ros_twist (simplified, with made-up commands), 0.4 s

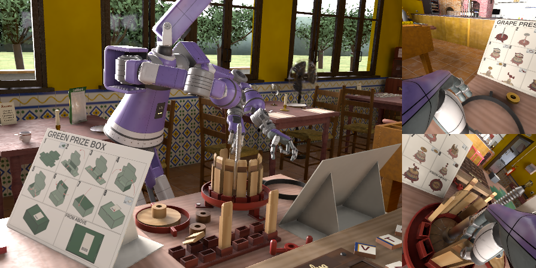R 409 31 201, -11 -12 -99, 66 -75 2, 7, tips 15 35 125, 26 57 125, 6 57 126, -10 33 67. L 502 298 133, 29 -50 -82, -87 -50 0, 68, tips 15 -5 125, 24 -88 125, 6 -88 125, -10 -41 65. Base. Camera 1192 -1328 616, -56 80 -22, 82 58 3

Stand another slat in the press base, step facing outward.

right_twist: {linear: {x: -0.071, y: -0.049, z: 0.088}, angular: {x: -0.03, y: 0.01, z: 0.07}}
right_gripper: {position: 0.028}
right_thumb: {thumb_x: 0.000, thumb_y: -0.029, thumb_z: 0.000}
right_index: {index_x: -0.002, index_y: 0.031, index_z: 0.000}
right_middle: {middle_x: 0.000, middle_y: 0.029, middle_z: -0.002}
right_ring: {ring_x: 0.000, ring_y: 0.010, ring_z: 0.000}
left_twist: {linear: {x: 0.000, y: 0.000, z: 0.000}, angular: {x: 0.00, y: 0.00, z: 0.00}}
left_gripper: {position: 0.068}
left_thumb: {thumb_x: 0.000, thumb_y: 0.000, thumb_z: 0.000}
left_index: {index_x: 0.000, index_y: 0.000, index_z: 0.000}
left_middle: {middle_x: 0.000, middle_y: 0.000, middle_z: 0.000}
left_ring: {ring_x: 0.000, ring_y: 0.000, ring_z: 0.000}
cmd_vel: {linear: {x: 0.000, y: 0.000}, angular: {z: 0.000}}
